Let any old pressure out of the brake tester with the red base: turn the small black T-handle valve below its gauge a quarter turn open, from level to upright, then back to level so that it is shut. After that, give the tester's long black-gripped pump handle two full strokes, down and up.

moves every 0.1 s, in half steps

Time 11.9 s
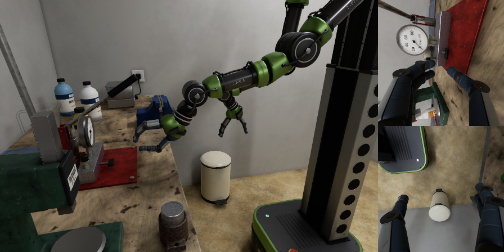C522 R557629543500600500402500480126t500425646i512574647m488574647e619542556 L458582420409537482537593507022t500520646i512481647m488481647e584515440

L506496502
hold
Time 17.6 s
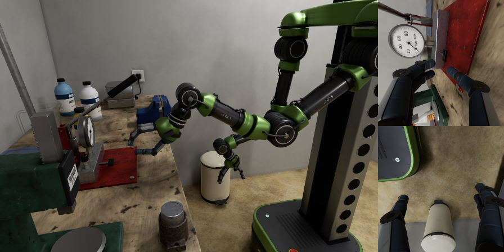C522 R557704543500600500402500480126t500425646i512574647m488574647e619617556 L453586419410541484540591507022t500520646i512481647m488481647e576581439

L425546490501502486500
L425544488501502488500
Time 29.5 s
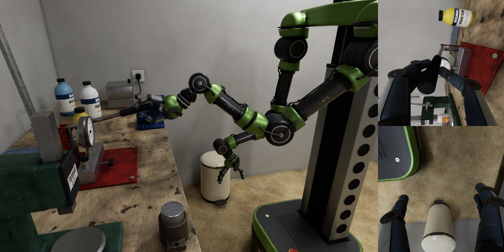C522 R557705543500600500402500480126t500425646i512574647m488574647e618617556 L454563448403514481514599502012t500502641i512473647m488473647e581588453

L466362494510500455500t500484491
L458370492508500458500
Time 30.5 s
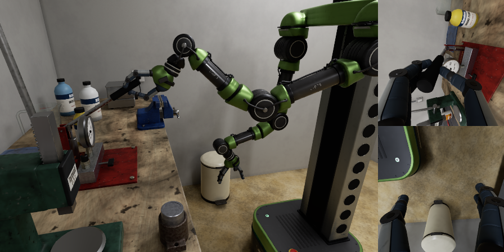C522 R557704543500600500402500480126t500425646i512574647m488574647e618616556 L450548447406529482529596505012t500504642i512474647m488475647e564563453

L544644508492500542500t500484491i500526490m500526490
L534652506492500542500
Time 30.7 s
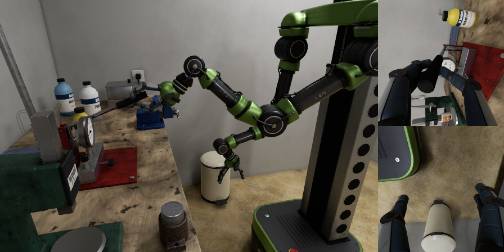C522 R557704543500600500402500480126t500425646i512574647m488574647e619617556 L453559448403516481516599503012t500504642i512475647m488475647e573579453

L522652503492500542500
L510648499492500538500
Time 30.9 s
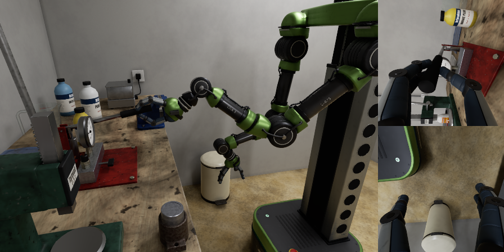C522 R558704543500600500402500480126t500425646i512574647m488574647e619617556 L455570448402502481502600500012t500504642i512475647m488475647e583590453

L502630498494500532500t500482490i500522492m500523492
L496608496495500522500
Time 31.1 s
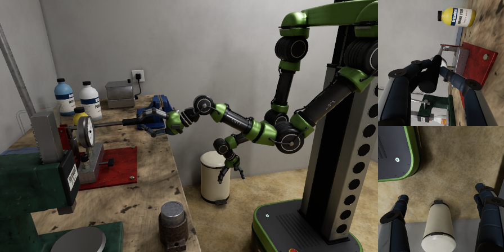C522 R557704543500600500402500480126t500425646i512574647m488574647e618617556 L455579448402491481491600498012t500503642i512474647m488474647e590596453

L496574496497500512500
hold
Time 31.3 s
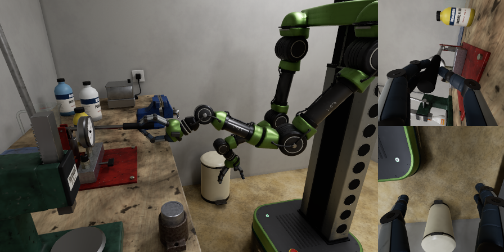C522 R557704543500600500402500480126t500425646i512574647m488574647e618617556 L455583448403486481486599497012t500501642i512472647m488472647e593599453

L498530498
L500528498502500494500
hold
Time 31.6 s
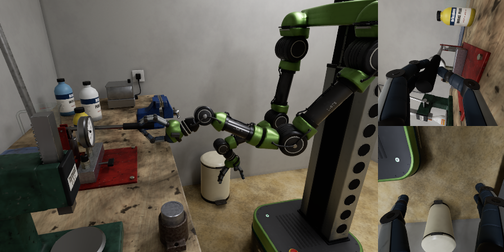C522 R557704543500600500402500480126t500425646i512574647m488574647e618617556 L455583448403485481486599497012t500500641i512471647m488471647e594599453

L500520498502500492500
L502490498503500482500
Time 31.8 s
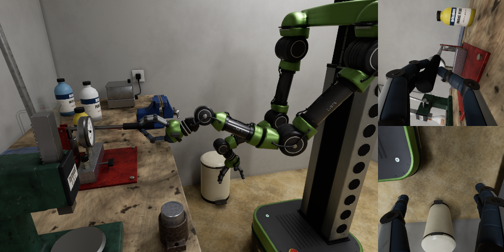C522 R557704543500600500402500480126t500425646i512574647m488574647e618617556 L455583448403486481486599497012t500500641i512471647m488471647e593599453

L506452498505500472500
L504412498508500464500
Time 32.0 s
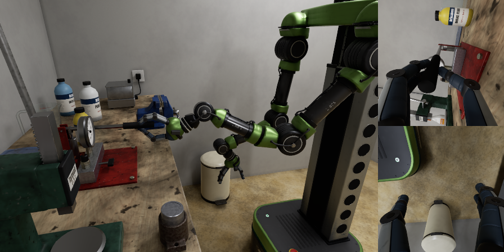C522 R557705543500600500402500480126t500425646i512574647m488574647e618617556 L455581448402493481493600498012t500503642i512473646m488474647e592598453

L498378498508500462500t500483489i500523494m500523493
L486366497510500457500
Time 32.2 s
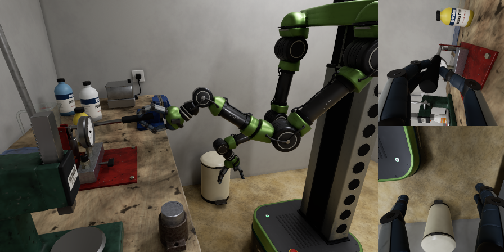C522 R557704543500600500402500480126t500425646i512574647m488574647e618617556 L455572448402504481504600500012t500503642i512474646m488474647e585592453

L476364495508500456500
L466370494508500458500
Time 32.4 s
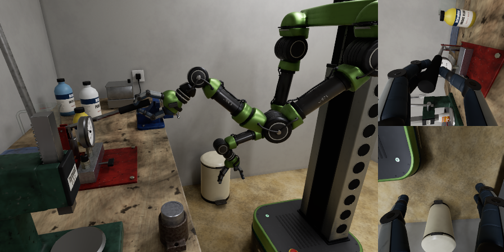C522 R557704543500600500402500480126t500425646i512574647m488574647e619617556 L454560448403517481517599503012t500503642i512473647m488474647e576582453

L460382492508500460500
L464404492506500468500
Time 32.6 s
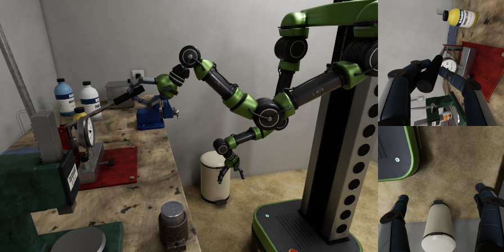C522 R557704543500600500402500480126t500425646i512574647m488574647e619617556 L450550447406529482529596505012t500502641i512473647m488474647e566568453

L470430494505500476500
L484460497503500486500
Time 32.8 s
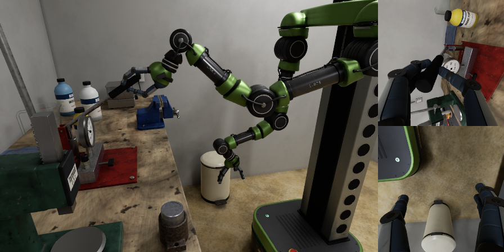C522 R557705543500600500402500480126t500425646i512574647m488574647e619617556 L447543446409538482537593506012t500503641i512473647m488474647e561557452

hold
Li500518494m500519494
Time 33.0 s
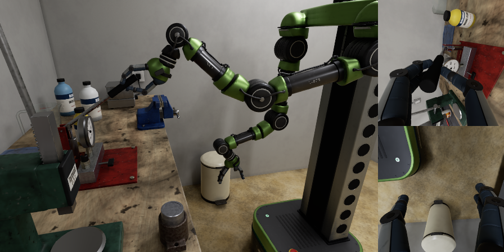C522 R557704543500600500402500480126t500425646i512574647m488574647e619617556 L447542446410541483540591507012t500506642i512476647m488477647e560553452

hold
hold
L494486498t500489495i500509497m500509497
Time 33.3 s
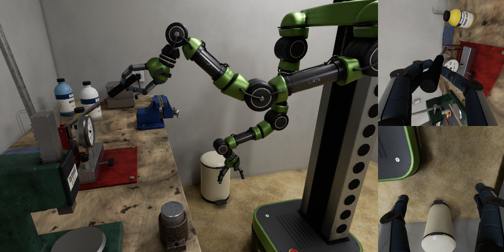C522 R557704543500600500402500480126t500425646i512574647m488574647e619617556 L447542446411541483541591507012t500506642i512477647m488477647e560553452

L494484498500500502500t500499500i500501500m500501500
L498480500t500501500i500498500m500498500
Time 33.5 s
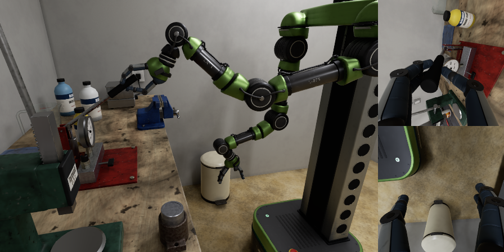C522 R557704543500600500402500480126t500425646i512574647m488574647e619617556 L447542446411542483541591507013t500507643i512477647m488478647e560553452

L504478500t500501500i500496500m500496500
L514478503498500506500t500500499i500495500m500495500
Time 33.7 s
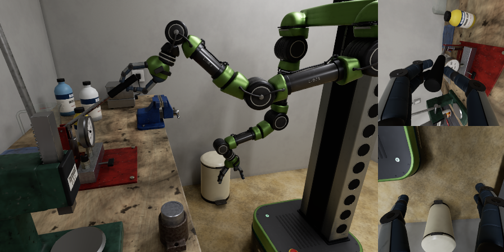C522 R557704543500600500402500480126t500425646i512574647m488574647e619617556 L447541446411542483541591507020t500513645i512476647m488476647e559552452

L528474505499500512500t500509499i500492500m500492500
L551462511497500518500t500521500i500485500m500485500
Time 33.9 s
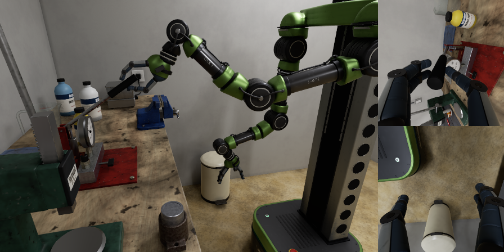C522 R557705543500600500402500480126t500425646i512574647m488574647e619617556 L448539447410540483539592507027t500517645i512472647m488473647e560554453

L573456514495500524500t500530499i500479500m500479500
L587458516495500528500t500536499i500474500m500474500
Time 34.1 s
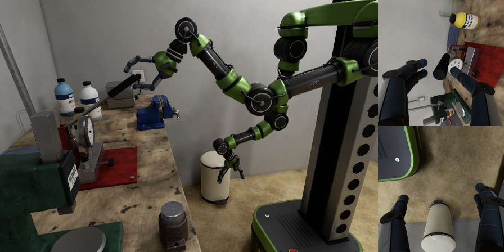C522 R557705543500600500402500480126t500425646i512574647m488574647e619617556 L454535448407533483533594506053t500532645i512462647m488463647e562559454

L593464515495500528500t500530500i500474500m500473500
L591472513495498528500t500525500i500472499m500472499
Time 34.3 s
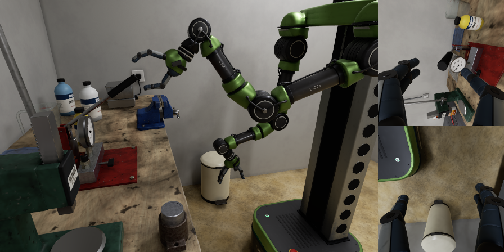C522 R557705543500600500402500480126t500425646i512574647m488574647e619617556 L462531450405525482524597504090t500553645i512446648m488446648e566566455

L585480516495498526500t500519501i500481499m500483499
L567488513495498520500i500489499m500488499
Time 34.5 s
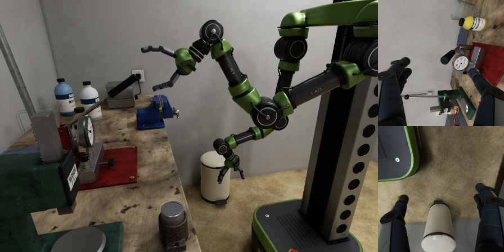C522 R557705543500600500402500480126t500425646i512574647m488574647e619617556 L469529451403517481516599503119t500567645i512430647m488431647e569573456

L546492508497500514500t500507501
L524496503t500504500i500499500
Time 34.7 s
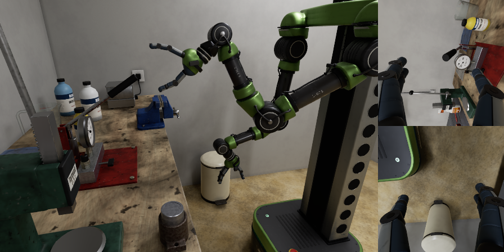C522 R557705543500600500402500480126t500425646i512574647m488574647e619617556 L474528452402512481512599502126t500573646i512426647m488426647e572577457

hold
L504498500
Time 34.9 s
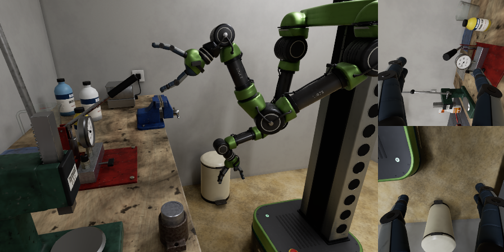C522 R557705543500600500402500480126t500425646i512574647m488574647e619617556 L475528452402510481510599502126t500574646i512426647m488426647e573578457

L504498500
hold
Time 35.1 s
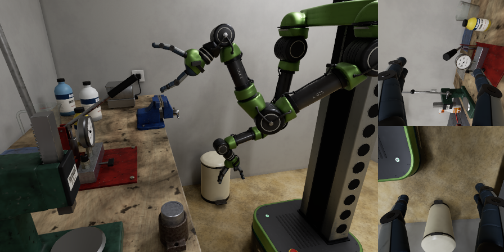C522 R557705543500600500402500480126t500425646i512574647m488574647e619617556 L475528452402510481510599502126t500575646i512426647m488426647e573578457

hold
hold
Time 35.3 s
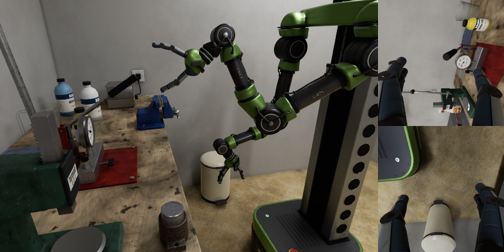C522 R557705543500600500402500480126t500425646i512574647m488574647e619617556 L475528452402510481510599502126t500575646i512426647m488426647e573578457

hold
hold
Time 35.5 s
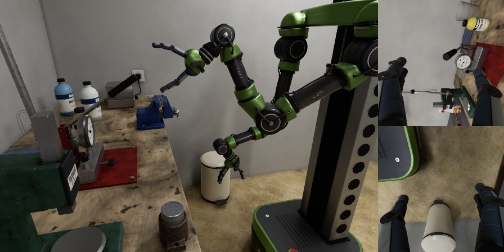C522 R557705543500600500402500480126t500425646i512574647m488574647e619617556 L475528452402510481510599502126t500575646i512426647m488426647e573578457

hold
hold
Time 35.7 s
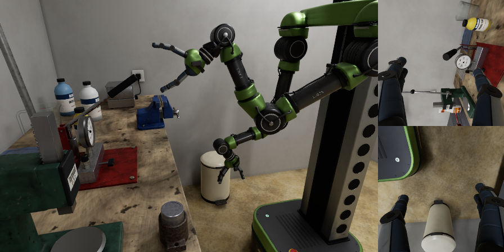C522 R557705543500600500402500480126t500425646i512574647m488574647e619617556 L475528452402510481510599502126t500575646i512426647m488426647e573578457

hold
hold
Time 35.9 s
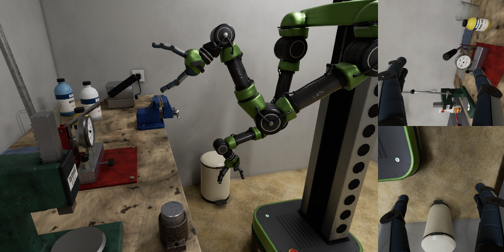C522 R557705543500600500402500480126t500425646i512574647m488574647e619617556 L475528452402510481510599502126t500575646i512426647m488426647e573578457

done
